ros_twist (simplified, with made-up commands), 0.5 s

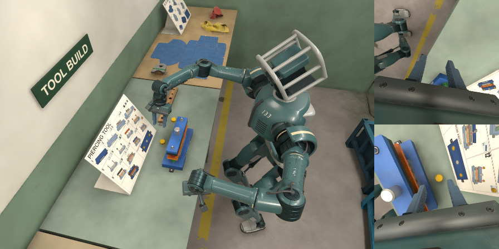R 601 -108 163, 11 23 -97, 89 -46 -1, 45. L 469 296 142, -2 -26 -97, 100 -8 0, 42. Base. Camera 553 790 1122, -7 -67 -74, -99 12 -2

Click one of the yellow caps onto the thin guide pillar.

right_twist: {linear: {x: 0.004, y: -0.002, z: -0.189}, angular: {x: 0.01, y: -0.01, z: 0.00}}
right_gripper: {position: 0.045}
left_twist: {linear: {x: 0.000, y: 0.000, z: 0.000}, angular: {x: 0.00, y: 0.00, z: 0.00}}
left_gripper: {position: 0.042}
cmd_vel: {linear: {x: 0.000, y: 0.000}, angular: {z: 0.000}}
